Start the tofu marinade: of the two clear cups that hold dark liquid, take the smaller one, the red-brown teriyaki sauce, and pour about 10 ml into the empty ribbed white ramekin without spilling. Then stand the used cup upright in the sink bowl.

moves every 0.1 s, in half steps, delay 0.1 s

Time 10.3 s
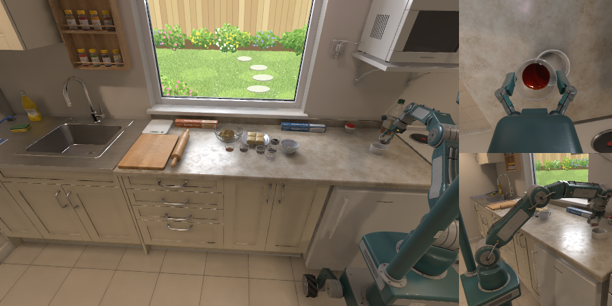C534 R730664528468594510529500596062

R542508514488500458500
R523504508493500469500
R511502506495500479500
R506500503498500488500
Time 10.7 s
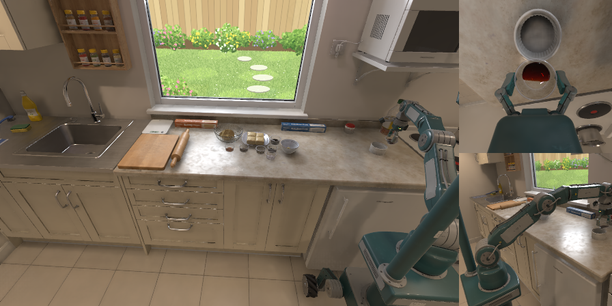C534 R741667532495600501529500596062

R502498500499500494500
R500498498
hold
hold
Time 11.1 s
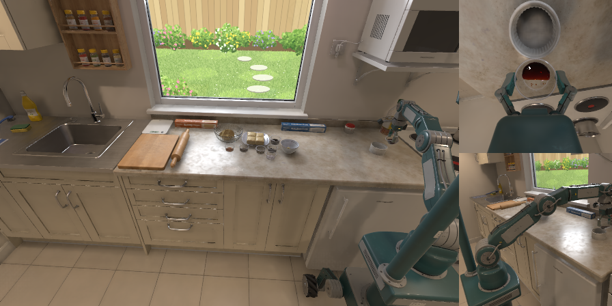C534 R741667533501600500529500596062

hold
hold
hold
R498498498
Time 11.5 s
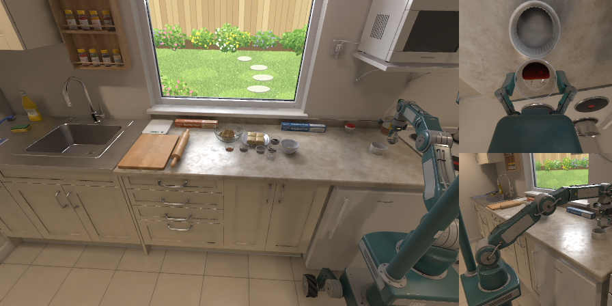C534 R741667533501600500529500596062

hold
hold
hold
hold
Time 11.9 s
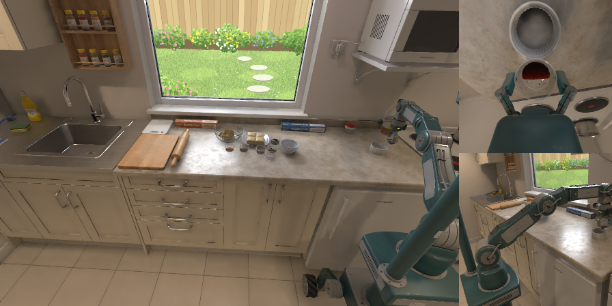C534 R741667533501600500529500596062

hold
hold
hold
R492502501498500490500
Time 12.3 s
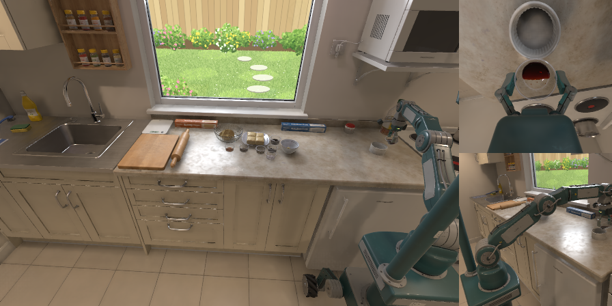C534 R741667533501600500529500596062

R486508502495500481500
R481510503492500472500
R486508502490500470500
R486506502492500474500
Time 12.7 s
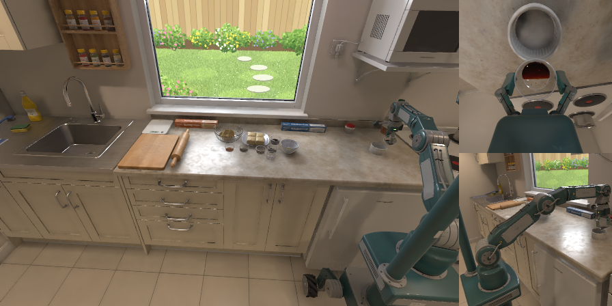C534 R739669533514599496529500596062

R490502500495500481500
R494500499496500485500
R498500498496500487500
R498498498496500487500
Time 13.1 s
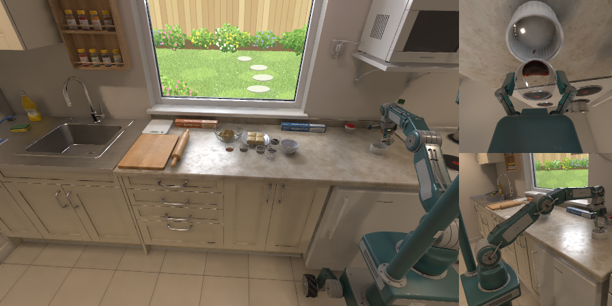C534 R737671534529595491529500596062

R498498498498500488500
R498498498498500488500
R498498498496500487500
R498498500496500487500
